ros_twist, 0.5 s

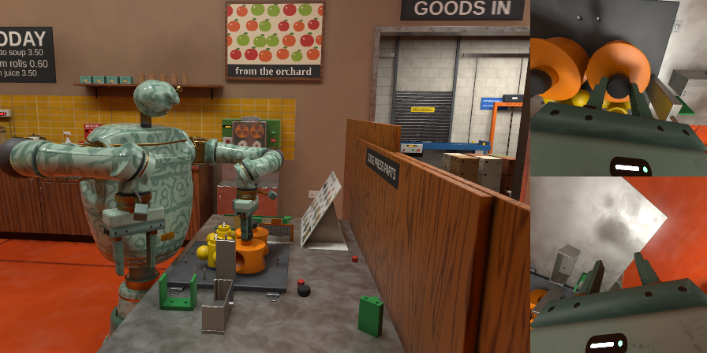R 521 -404 1100, 0 -1 -100, -25 -97 1, 54. L 423 100 1015, 0 0 -100, 33 -94 0, 39. Base. Camera 1160 -867 1418, -56 81 -17, 82 57 2

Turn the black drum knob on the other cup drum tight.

right_twist: {linear: {x: 0.000, y: 0.000, z: 0.000}, angular: {x: 0.00, y: 0.00, z: 0.00}}
right_gripper: {position: 0.054}
left_twist: {linear: {x: 0.000, y: -0.001, z: 0.000}, angular: {x: 0.01, y: 0.01, z: -2.04}}
left_gripper: {position: 0.000}
cmd_vel: {linear: {x: 0.000, y: 0.000}, angular: {z: 0.000}}
